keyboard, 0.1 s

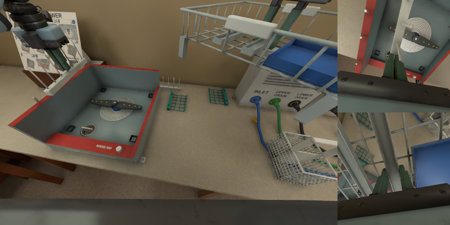R 243 99 317, -1 100 1, 63 2 -77, 25. L -391 211 404, -1 100 0, 100 1 -1, 3. Base. Camera 501, 0 76 65, 100 0 0

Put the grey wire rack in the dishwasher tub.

R> x10 L> x3 B -1 5 1.3
